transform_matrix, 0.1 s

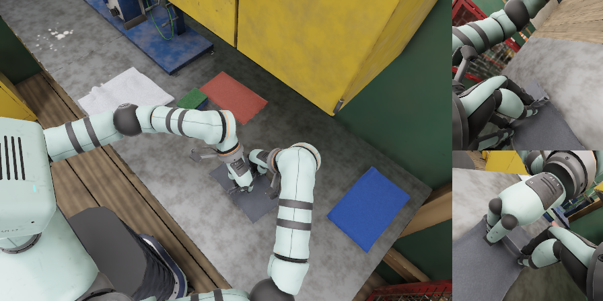R 584 -167 43, 0 0 -100, 3 100 0, 0, tips 13 30 106, 18 41 105, 5 42 106. L 514 -173 44, 0 0 -100, 3 100 0, 0, tips 12 -29 105, 18 -41 105, 5 -42 106. Camera 302 -350 738, 33 36 -87, 73 -69 -1
right matrix: -1.000 0.030 0.002 0.584 0.030 1.000 0.000 -0.167 -0.002 0.000 -1.000 0.043; gripper: 0.000; thumb: 0.013 0.030 0.106; index: 0.018 0.041 0.105; middle: 0.005 0.042 0.106
left matrix: -1.000 0.030 0.004 0.514 0.030 1.000 -0.005 -0.173 -0.004 -0.005 -1.000 0.044; gripper: 0.000; thumb: 0.012 -0.029 0.105; index: 0.018 -0.041 0.105; middle: 0.005 -0.042 0.106

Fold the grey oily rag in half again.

right matrix: -1.000 0.030 0.001 0.583 0.030 1.000 0.000 -0.163 -0.001 0.000 -1.000 0.046; thumb: 0.018 0.067 0.086; index: 0.015 0.018 0.092; middle: 0.004 0.030 0.099
left matrix: -1.000 0.030 0.003 0.514 0.030 1.000 -0.005 -0.169 -0.003 -0.005 -1.000 0.047; thumb: 0.017 -0.064 0.086; index: 0.014 -0.018 0.092; middle: 0.004 -0.030 0.099
